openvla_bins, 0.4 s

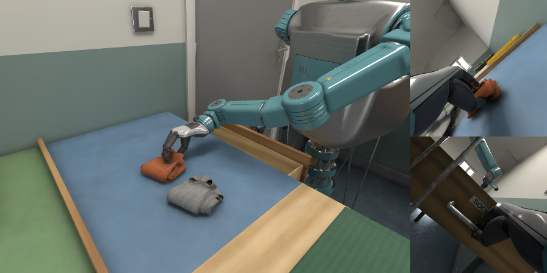R 208 31 1080, -45 89 5, -61 -26 -74, 0, tips 16 42 122, 21 52 124, 5 50 124. L -103 68 701, -42 91 5, 59 23 78, 9, tips 16 -37 123, 21 -60 124, 4 -62 124. Base. Camera 1216, 2 -88 -47

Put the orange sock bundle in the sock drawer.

128 128 128 128 128 128 0 128 128 128 128 128 128 128 128 128 127 121 123 128 128 128 0 127 127 128 128 128 128 128 129 128 128 128 128
